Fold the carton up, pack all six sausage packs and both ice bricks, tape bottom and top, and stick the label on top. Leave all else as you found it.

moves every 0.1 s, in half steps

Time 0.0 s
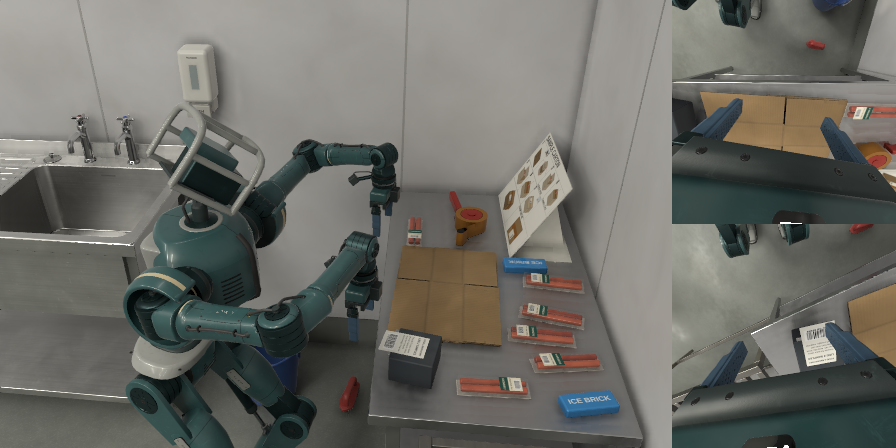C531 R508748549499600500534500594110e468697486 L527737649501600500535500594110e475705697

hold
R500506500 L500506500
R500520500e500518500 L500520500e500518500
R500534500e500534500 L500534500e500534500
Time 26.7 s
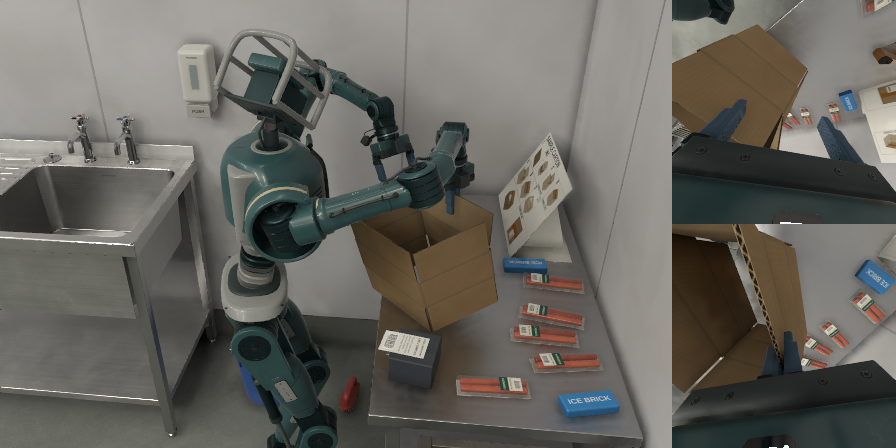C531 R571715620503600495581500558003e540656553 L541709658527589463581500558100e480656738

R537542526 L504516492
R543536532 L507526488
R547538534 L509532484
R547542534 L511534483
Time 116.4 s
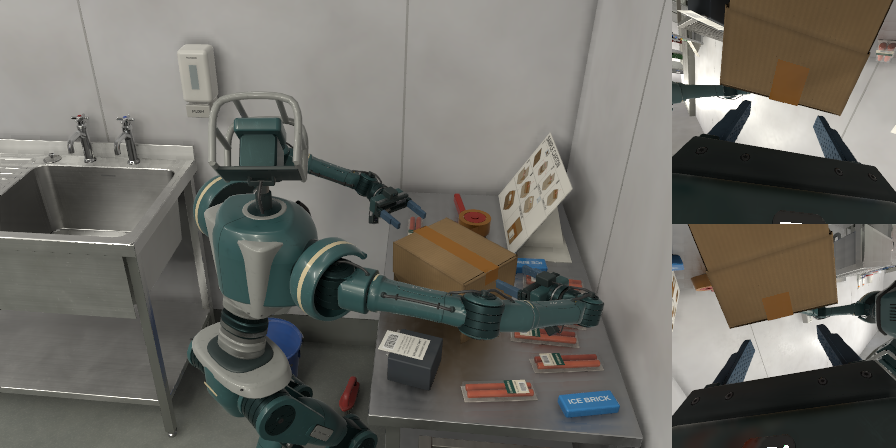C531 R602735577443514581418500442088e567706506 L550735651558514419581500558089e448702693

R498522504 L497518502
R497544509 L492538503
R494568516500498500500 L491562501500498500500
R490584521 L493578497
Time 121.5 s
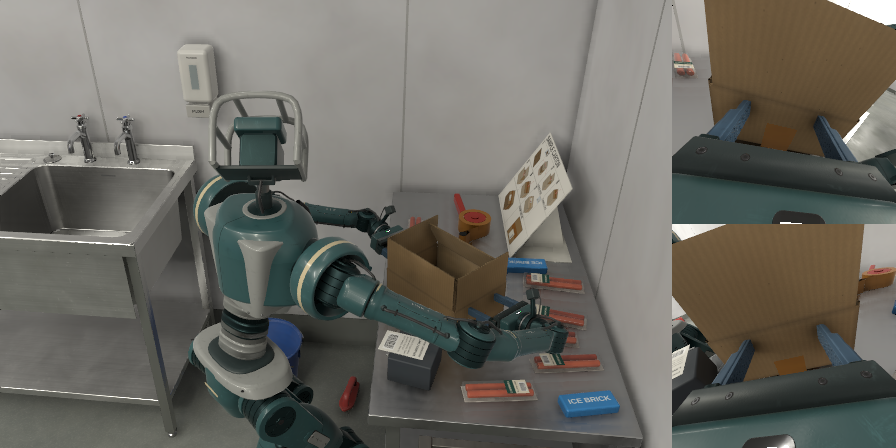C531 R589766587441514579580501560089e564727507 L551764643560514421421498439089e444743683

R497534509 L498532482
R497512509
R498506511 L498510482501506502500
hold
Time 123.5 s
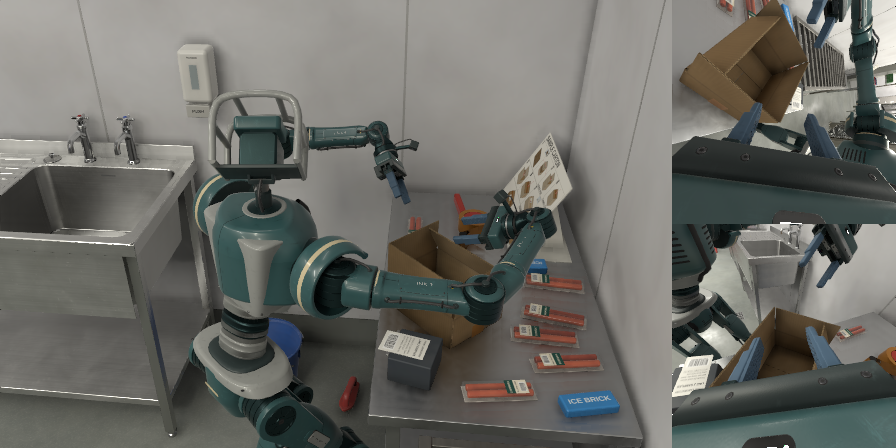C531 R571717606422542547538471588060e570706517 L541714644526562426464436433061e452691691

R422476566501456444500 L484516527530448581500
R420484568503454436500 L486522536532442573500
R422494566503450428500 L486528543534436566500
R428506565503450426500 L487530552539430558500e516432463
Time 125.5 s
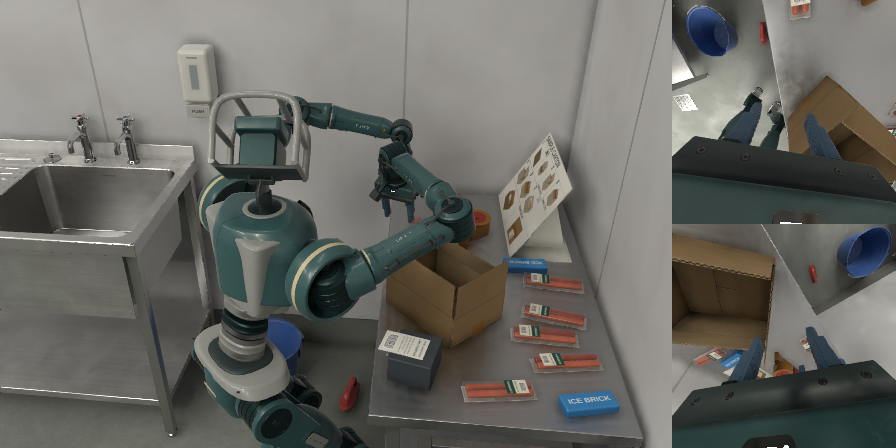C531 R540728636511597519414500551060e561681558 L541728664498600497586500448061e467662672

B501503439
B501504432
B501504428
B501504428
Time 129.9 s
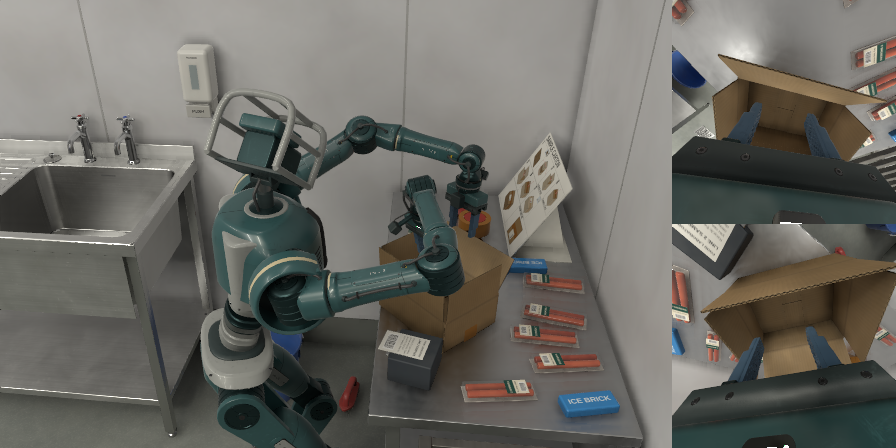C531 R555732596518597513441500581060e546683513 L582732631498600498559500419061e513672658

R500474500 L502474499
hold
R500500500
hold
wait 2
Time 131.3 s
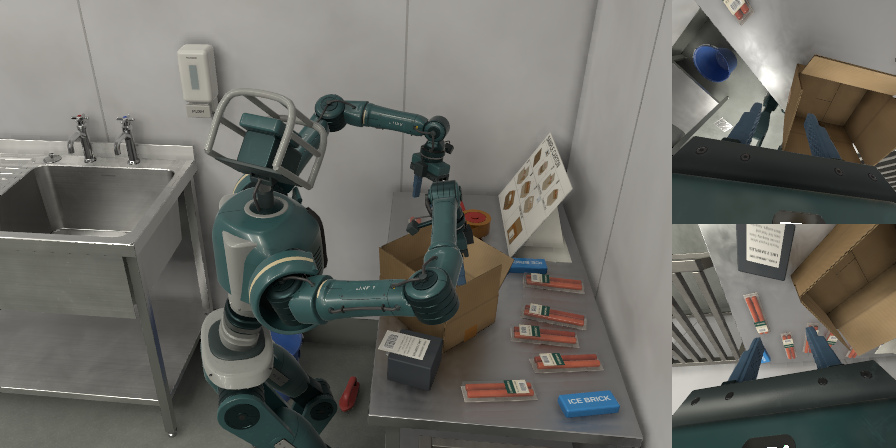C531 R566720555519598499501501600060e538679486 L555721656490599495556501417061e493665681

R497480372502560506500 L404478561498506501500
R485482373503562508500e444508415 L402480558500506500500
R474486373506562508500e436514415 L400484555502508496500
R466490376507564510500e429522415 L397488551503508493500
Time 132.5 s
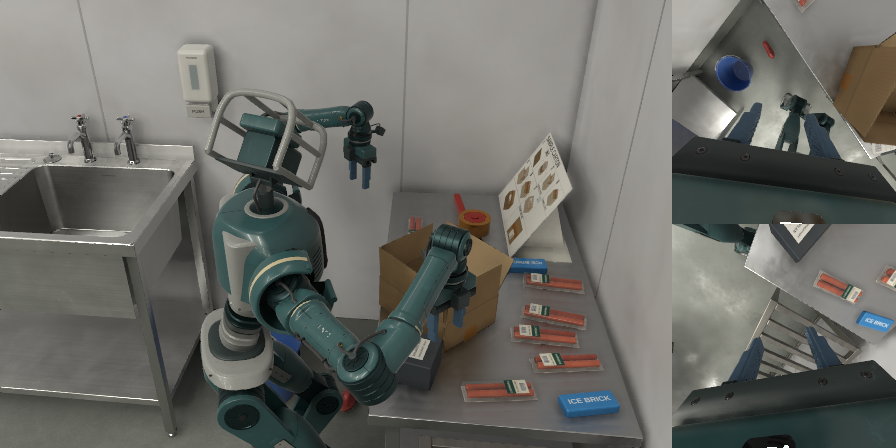C531 R549718505500600500582500558060e507691450 L512718676501600500549500413061e447685706

hold
B500501501
B503505506
B508512514
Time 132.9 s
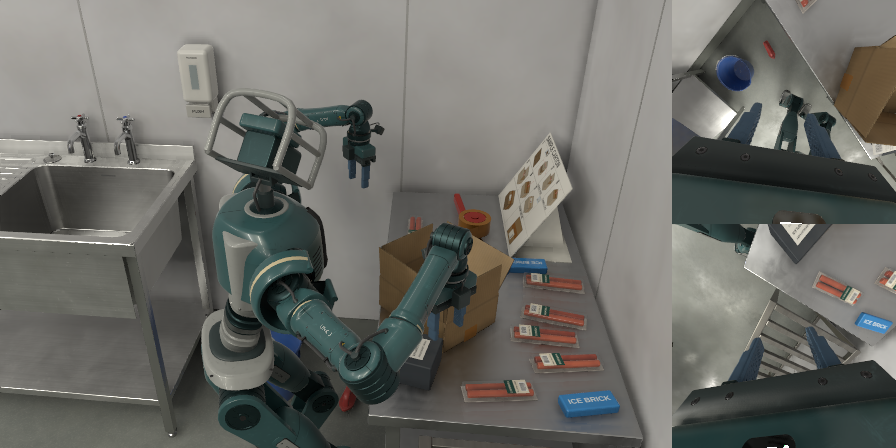C531 R550718507500600500581500559060e508691451 L511717678501600500550500413061e446685707

B513520523
R502498503500500500500 B516527530
B518531534
B518531534
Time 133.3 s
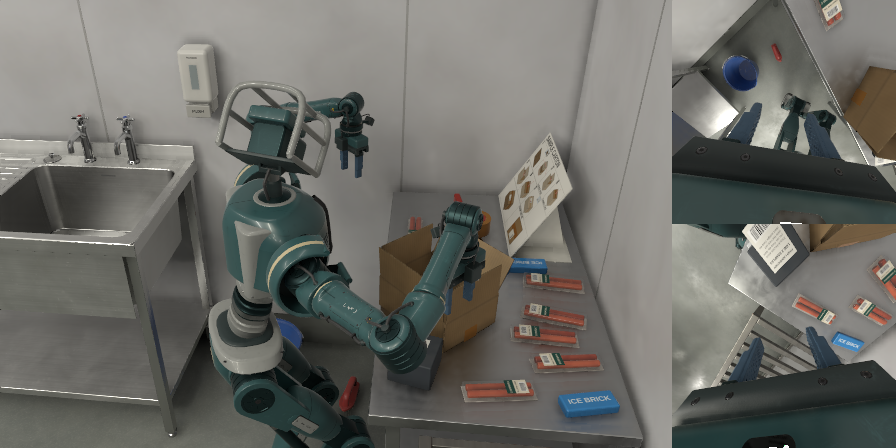C531 R560717530500600500575500566060e521691468 L506718697501600500557500418061e439685718

B516527530
B512521523
L499498498 B508513515
hold
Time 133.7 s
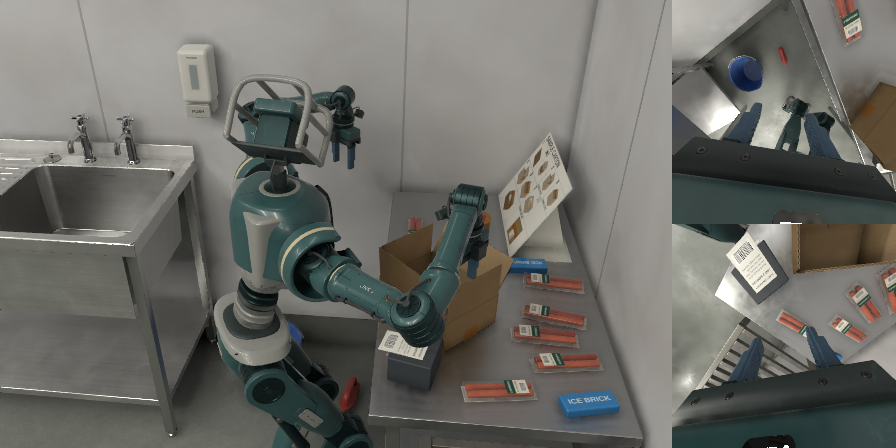C531 R565717546500600500571500570060e532691485 L501718709501600500562499422061e432685727

hold
hold
hold
R499500503
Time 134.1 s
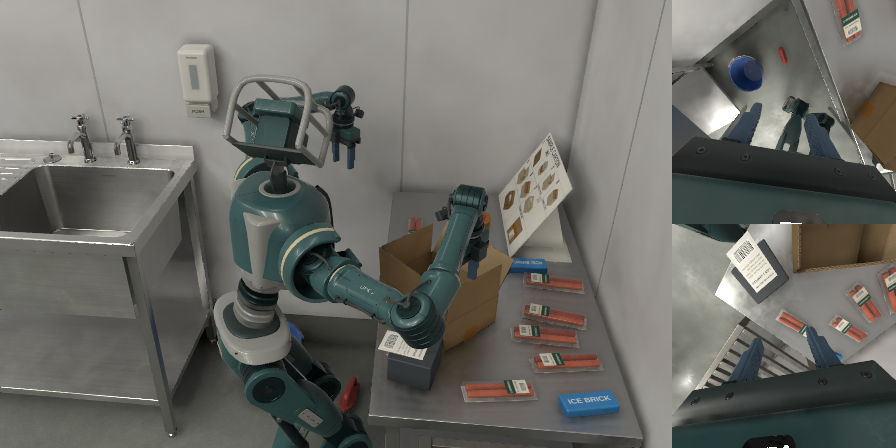C531 R565717545500600500571500570060e532691484 L501718709501600500562500422061e432685727

hold
hold
hold
L518516502500492500523
L541534504500484500500
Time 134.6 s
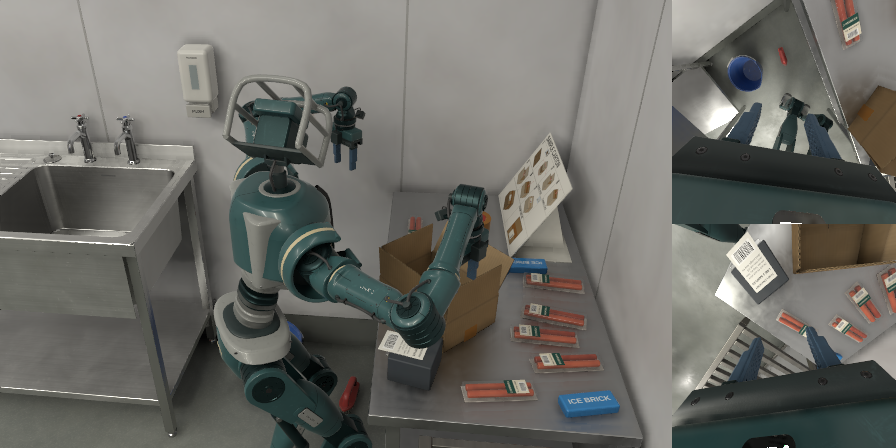C531 R565717546500600500571500570060e532691484 L502719709501600500564500423061e433685727

L567552503500476500500
L583564505500468500500
L591572507500464500500
L593574506502464499500e586494496
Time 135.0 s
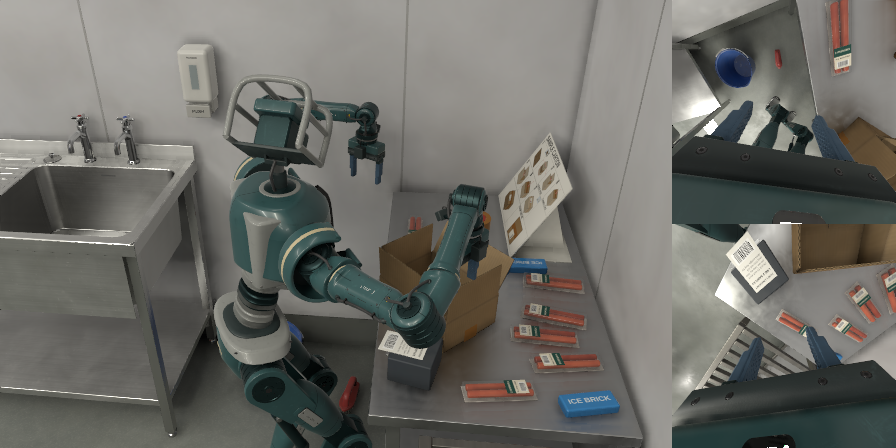C531 R565717546500600500571500570060e532691484 L519731710500600500579500439084e446680727

L593574506502464499500e588500492
L593574506501462497500
L593574506501462497500
L593574506502464499500
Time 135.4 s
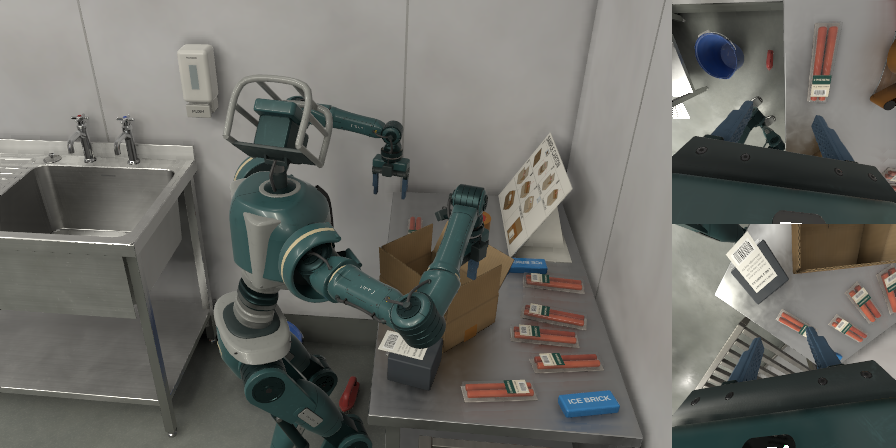C531 R565717546500600500571500570060e532691484 L541749711500600500594500465084e466681724

L594574507500464500500
L590570505499466498500
L573558505501478497500
L553542503
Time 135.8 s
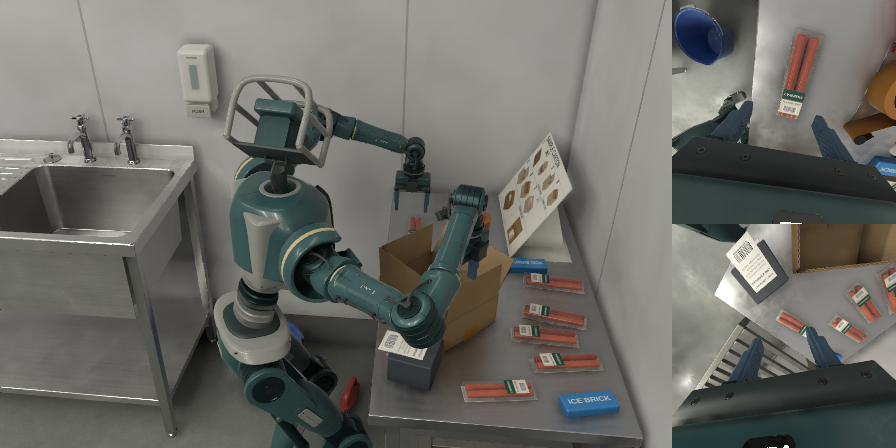C531 R565718546500600500571500570060e532691484 L558763713499600500599501484084e485687717

L530522502
hold
hold
hold
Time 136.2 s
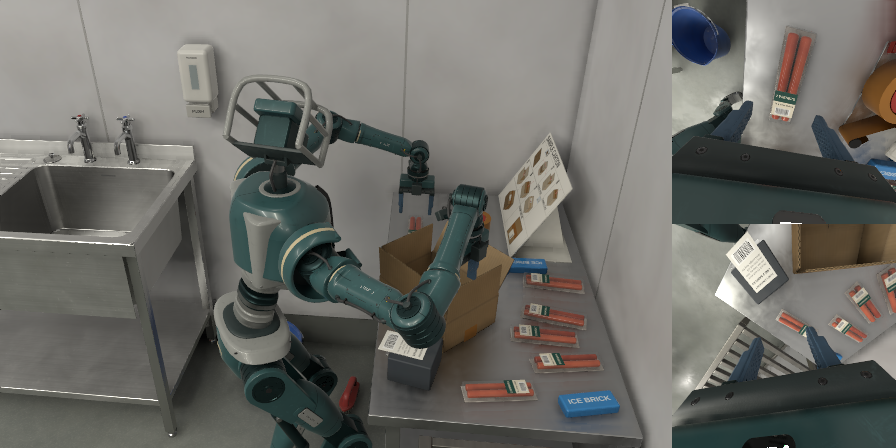C531 R565717546500600500571500570060e532691484 L560764713500600500599500484084e488690716

hold
L500512500
L501526497500498500500
L500544493
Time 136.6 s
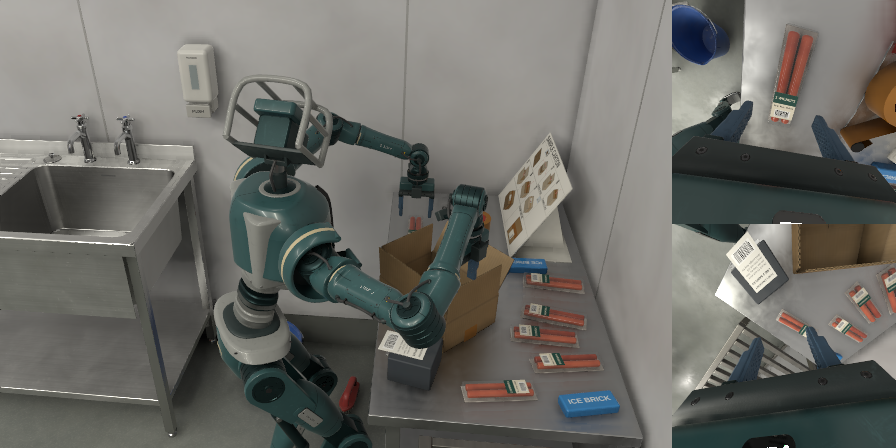C531 R565717546500600500571500570060e532691484 L561768712500600500599500485084e489691716

L500556493
L498562494e516526494
L501560497e514524493
L499550498
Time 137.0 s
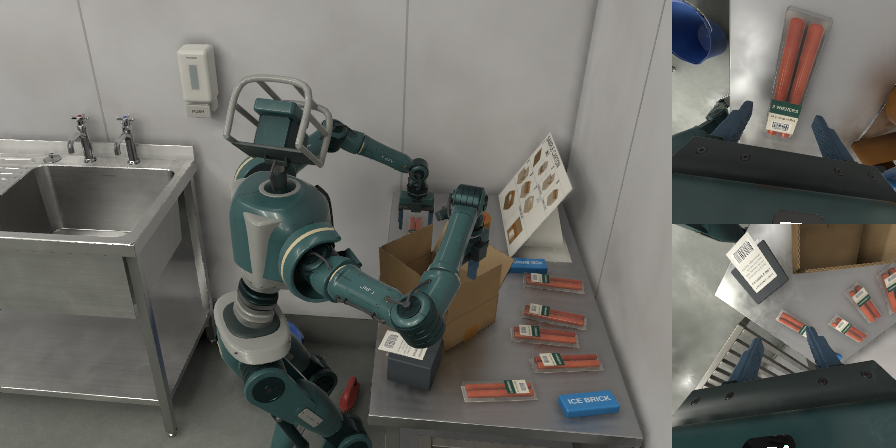C531 R565717546500600500571500570060e532691484 L561779711500600500599500485084e492696714

L499544498
L500540500
L500536500
L500522500
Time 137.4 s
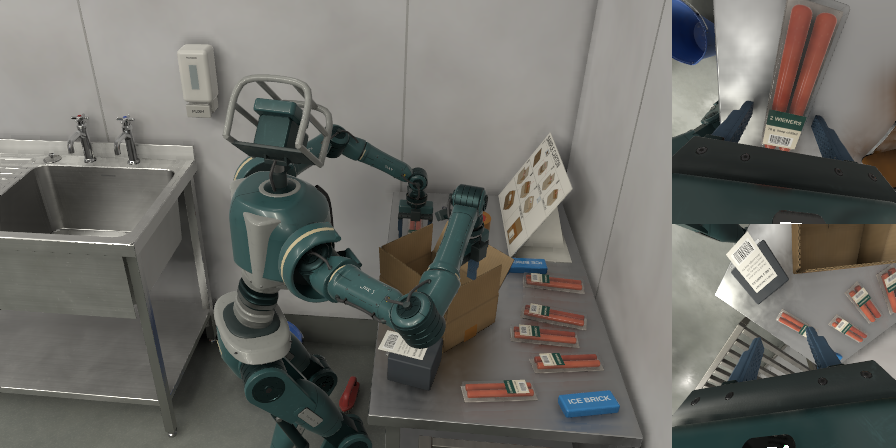C531 R565717545500600500571500570060e532691484 L561787711501600500599499485083e493700714

L500514500501500502460
hold
hold
hold
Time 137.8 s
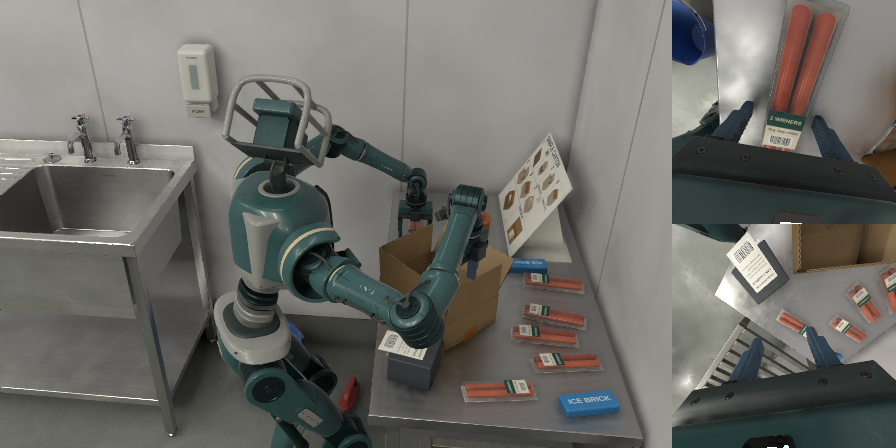C531 R565717545500600500571500570060e532691484 L561787711502600500599498485083e493701714

hold
hold
hold
hold
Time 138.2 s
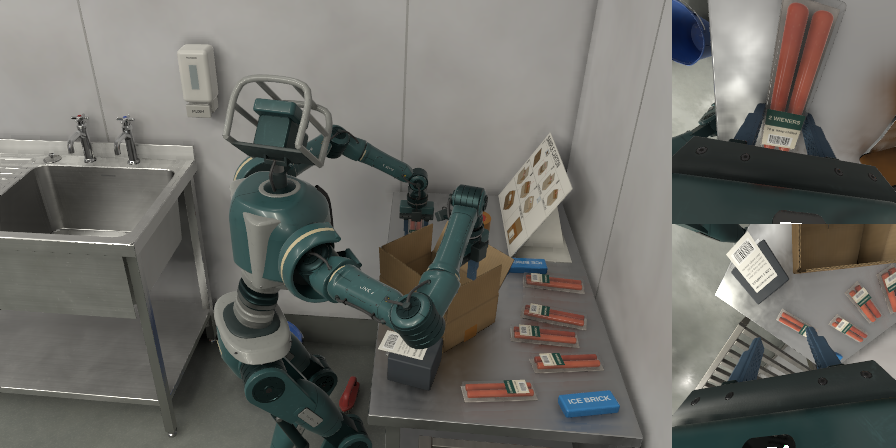C531 R565718545500600500571500570060e532691484 L562787711502600500599498485051e493701713

hold
hold
hold
L491512501501500504490
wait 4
L492484503
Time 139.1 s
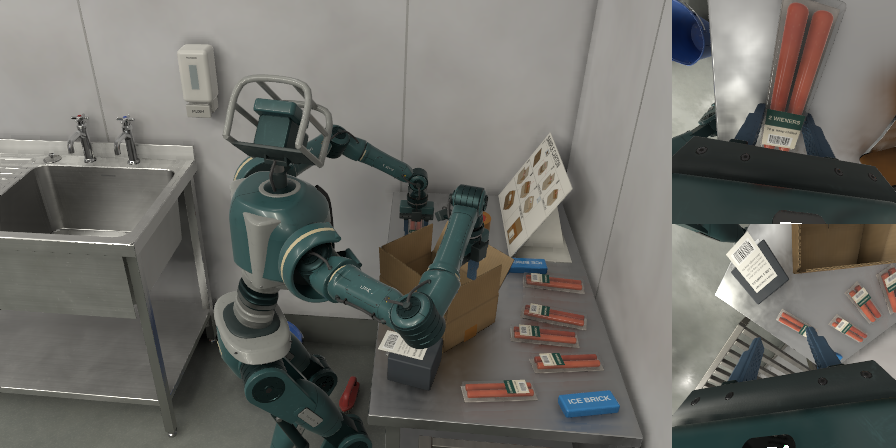C531 R565718545500600500571500570060e532691484 L562787711502600500599498485051e493701713

L493452500
L503404493
L503374483
L502366470499510503500
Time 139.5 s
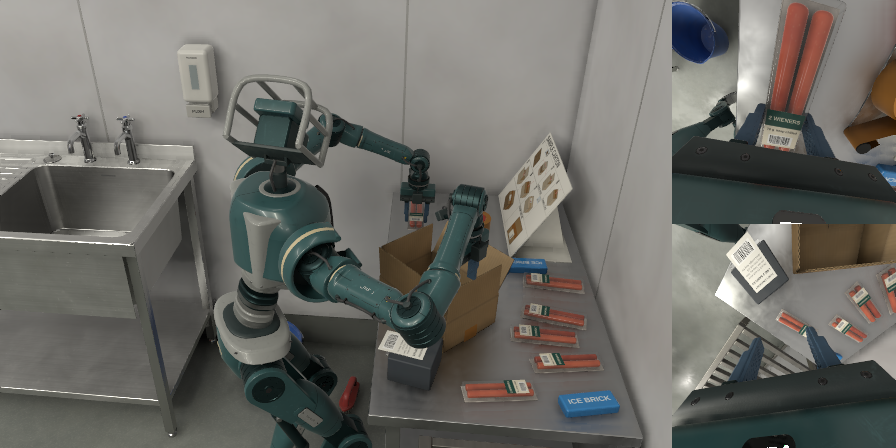C531 R565717546500600500571500570060e532691484 L561767709500600501599500484050e490691715

L500370457502522506500
L500374445503528508500e503434476
L500380435503530508500e508434468
L498396417503530508500
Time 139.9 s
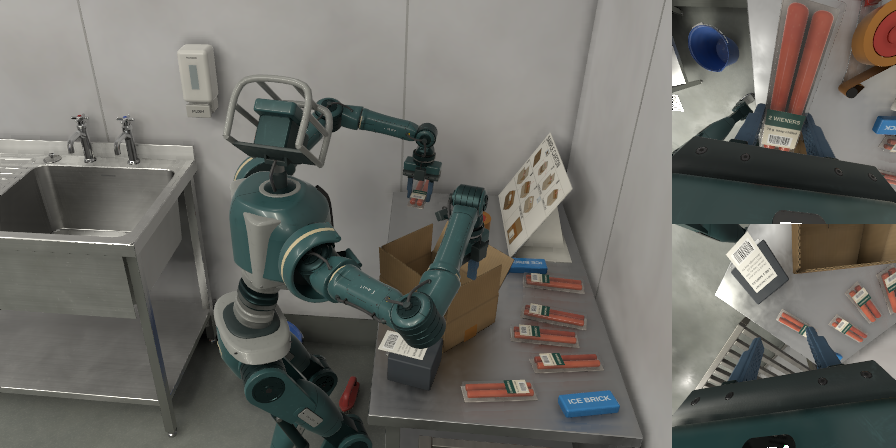C531 R565717546500600500571500570060e532691485 L560740696496600503593505464050e490678711

L496416400503530508500
L495448384503530508500
L494478372502528506500
L492498366502528506500
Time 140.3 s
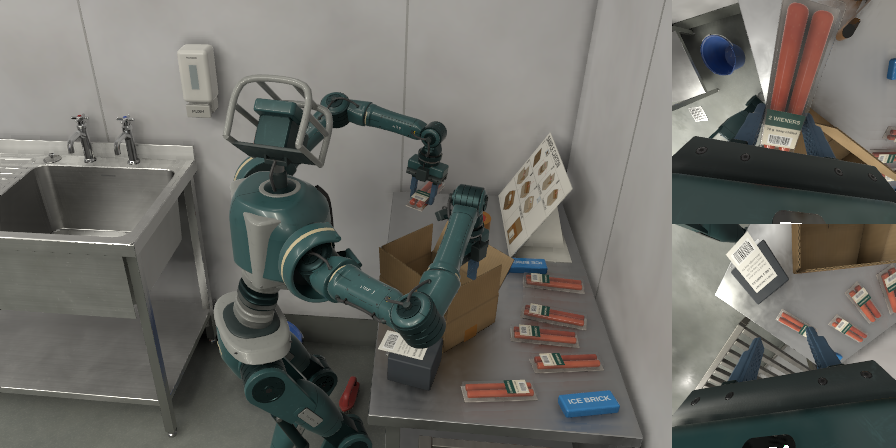C531 R565717546500600500571500570060e532691485 L559731674492599507584511448050e496670701

L491504364502528506500
L492506366502530506500
L492506366502530506500
L492504366502528506500
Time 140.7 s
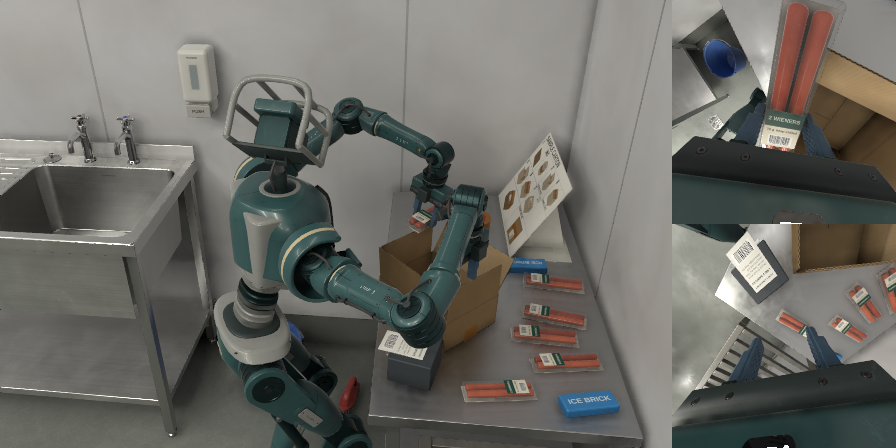C531 R565717546500600500571500570060e532691485 L557733642488599512568516429050e506669686

L492504366503528505500e542498400
L492506366503522505500
L492506373502516503500
L496504421498510501500
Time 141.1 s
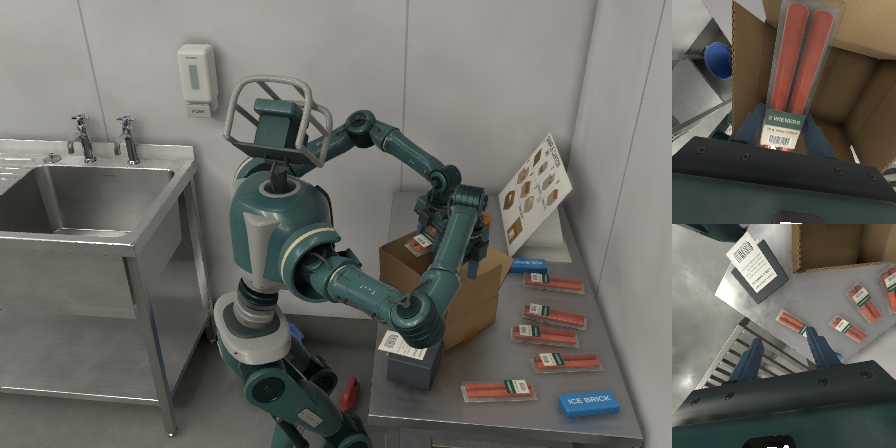C531 R565718545500600500571500570060e532691485 L555734614487598516556521420050e514670664

L498500472
hold
hold
L498522504
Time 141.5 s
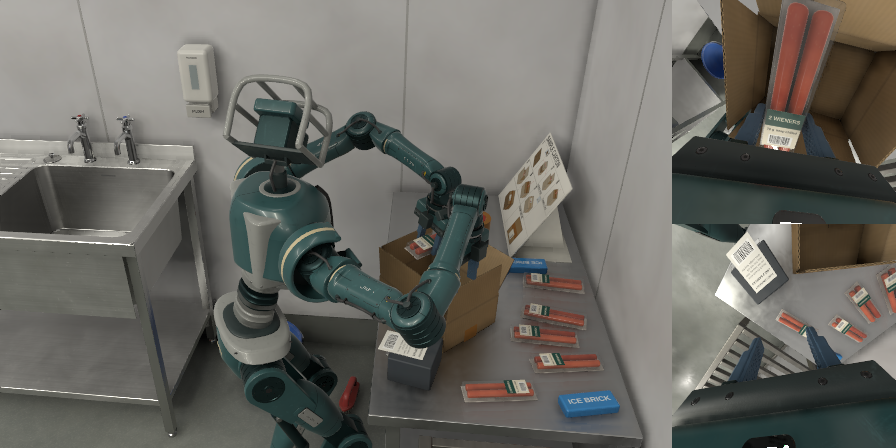C531 R565717546500600500571500570060e532691485 L555734613488598515556519419050e515671662

L497546507
L494572509502500499500
L492590510
L491600511
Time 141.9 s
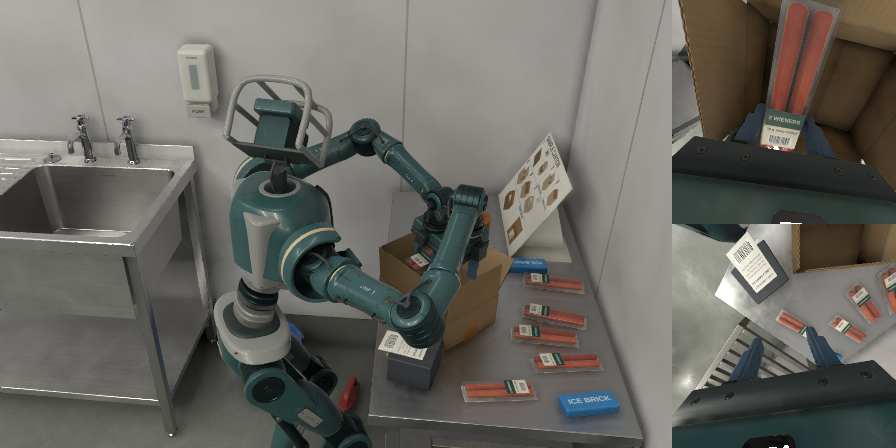C531 R565717546500600500571500570060e532691484 L554751615488598516556520420050e517676664

L491602511
L489602512
L489600512501500497500
L487598516
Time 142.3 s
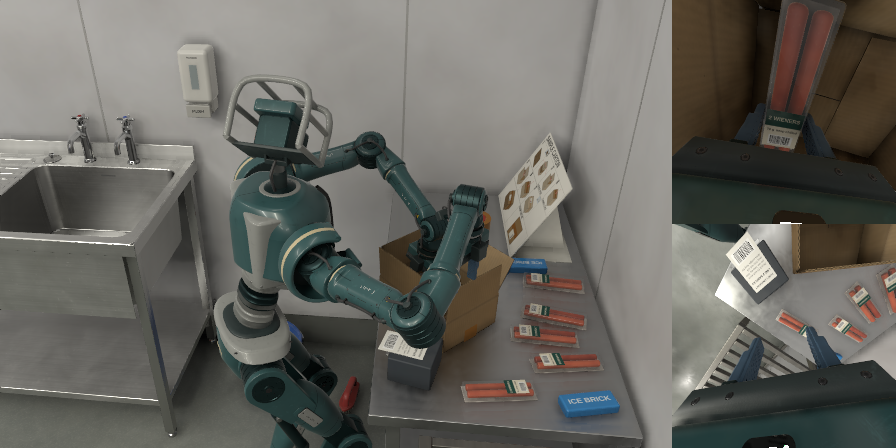C531 R565717546500600500571500570060e532691484 L552770618488598516556520420050e520687665

L484592520
L488568515
L496540508500500500510
L498516501502500499509
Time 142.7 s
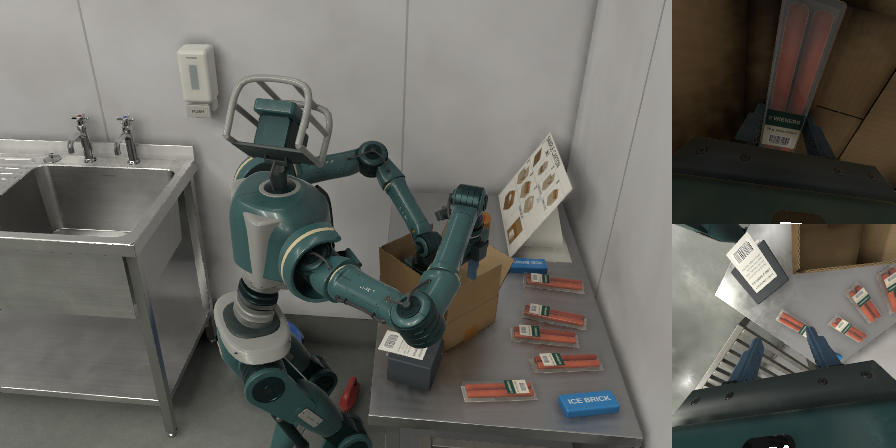C531 R565717546500600500571500570060e532691484 L550785621489598516556519420056e521694666

hold
L500510500
hold
hold
R522504512502518499523 L502482496
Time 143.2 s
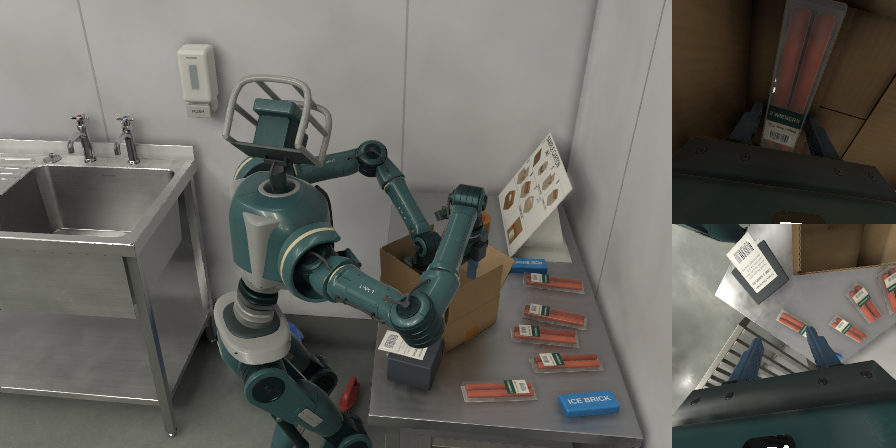C531 R565717546500600500571500570060e532691484 L550785621490598516556519420058e521694666

R548510526502542496500 L507454493
R573516541504566495500 L509420492
R589518551504582495500 L508400494
R598520557504590492500 L507394496e484440506
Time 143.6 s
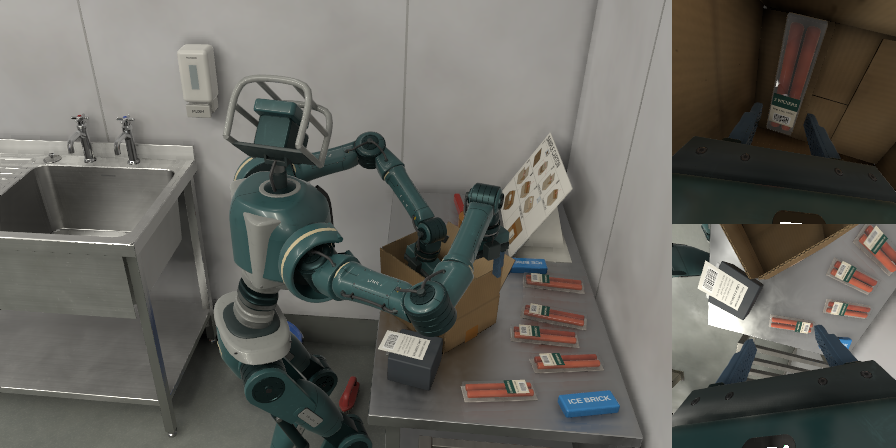C531 R579720553503600501594497533083e540688492 L552770619489598516556520420059e519686667

R601522558503592491500 L508394497e482440502
R601522555504592492500e549480571 L507394496
R601520555506594491500e547480577 L507394496
R603520557508594490500 L508396497
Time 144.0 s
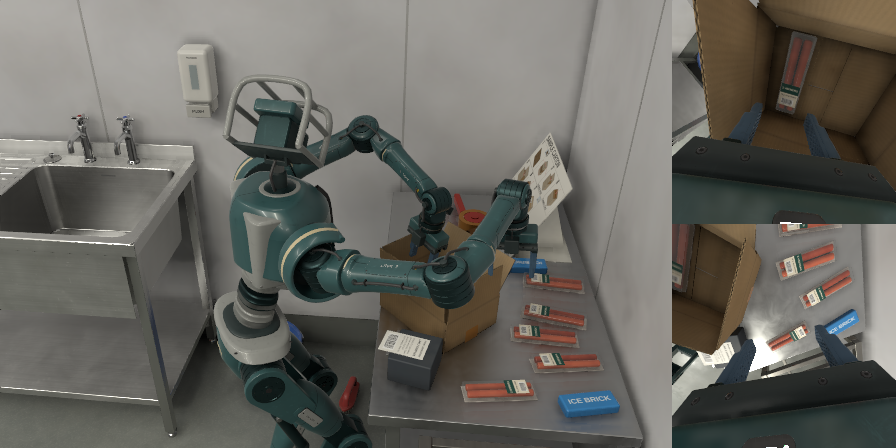C531 R601725565509600499593491466083e551684507 L553747618489598516556520420059e515674667

R600524556509592489500 L508400504
R596534554512592489500 L507422546500496500500
R589546551514592488500 L504446593499492498500
R573572541514592488500 L498458619499492498500
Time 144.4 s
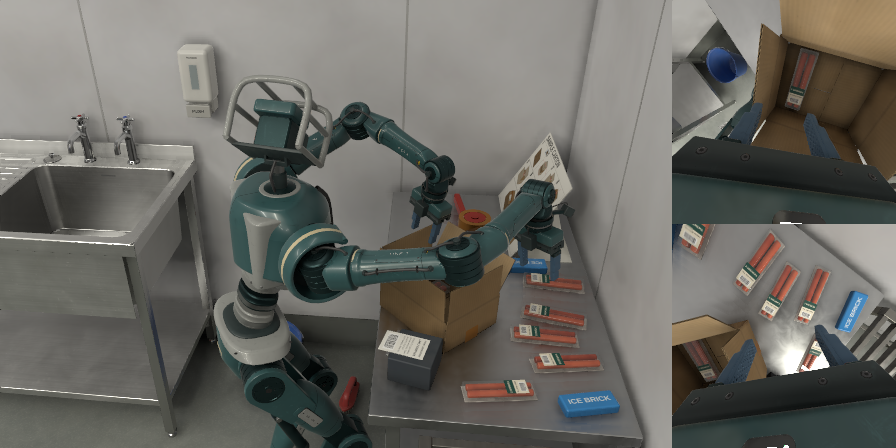C531 R618731575514599498557491418083e559685525 L554731624489598516558519421059e510666674

R548594526516590487500 L490460622501492497500
R526610509514588488500 L479462617501492497500
R511610502512580489500 L471464615499492498500
R503594501507548493500 L464468615499492498500e428486579
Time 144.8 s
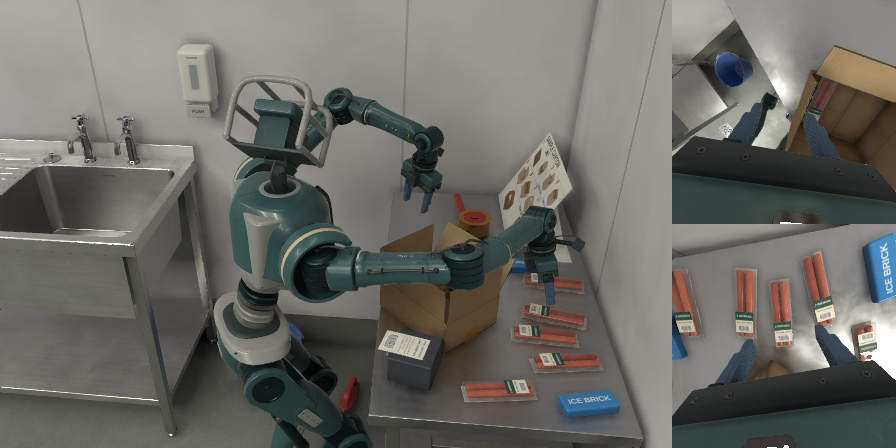C531 R627754580520598496488498401083e562695530 L550721653491599514563517425059e498663693

R500570500504518495500 L457470615498492497500
R499536498 L446474610496492498500
R500512500 L439478608496492498500
L432484603496492498500
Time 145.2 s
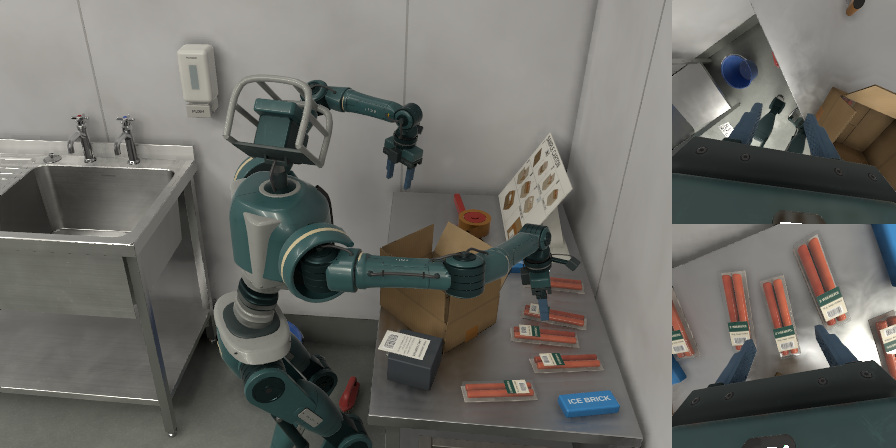C531 R627764580522597496480500402083e562699530 L539716677493599511568513428059e479663710

L426488598496492498500
L417494591495490496500e391532556
L409502584492492496500e383540549
L401510575492492496500
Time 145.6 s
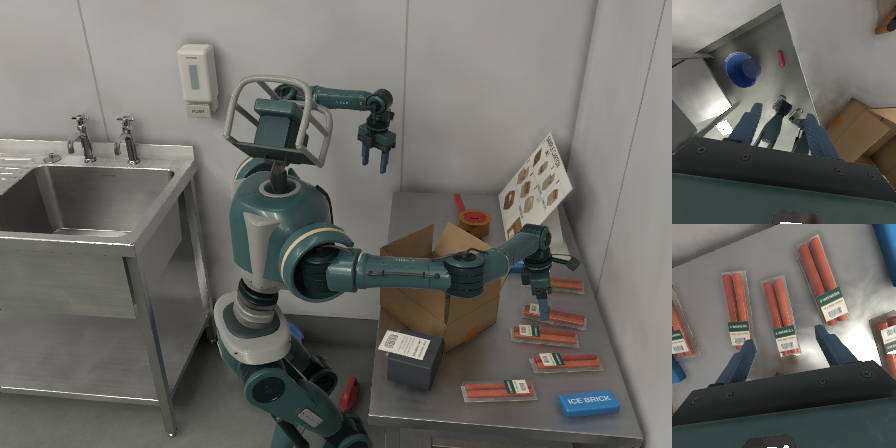C531 R627764580522597496480500402083e562699530 L521715697496600505573507432059e456671722

L402514565492492496500
L417516548495494496500
L439514531496496498500
L467508515497498499500
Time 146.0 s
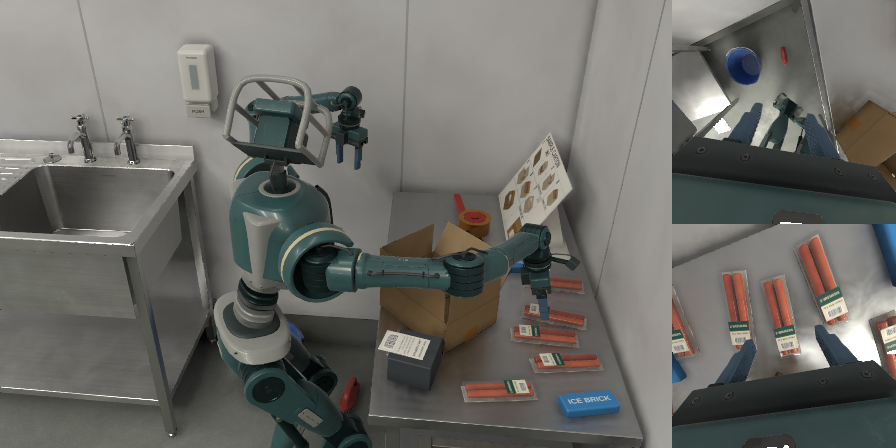C531 R627764580522597496480500402083e562699530 L504718707499600500576501435059e435685728

hold
L500500500
hold
R500502500500500500494
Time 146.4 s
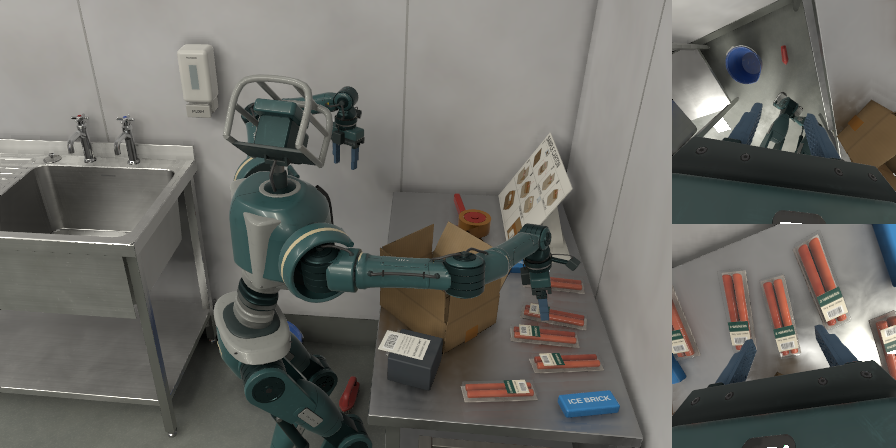C531 R627764580522597496480500402083e562699530 L503718708499600500576500435059e434686728

R497512499
R494526502498498501500
R494544502e501510504
R495556503500498500500
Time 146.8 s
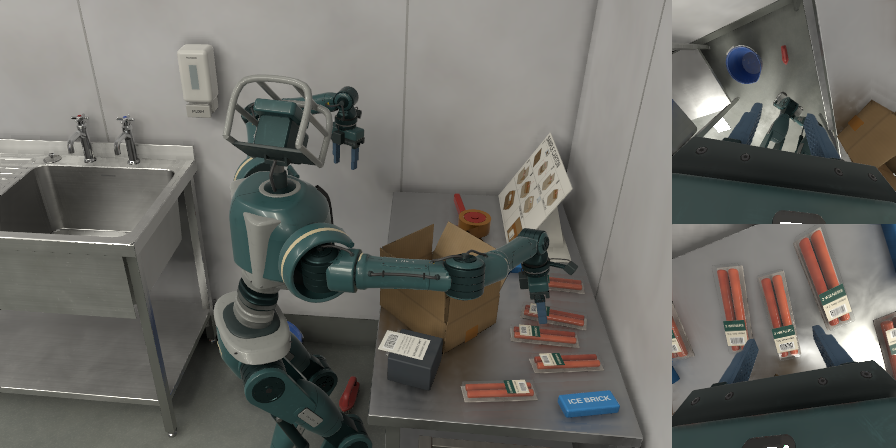C531 R626769580522597495481499402077e562700530 L503718708499600500576501435059e434686728

R498562501
R500560500
R500552500
R500544500
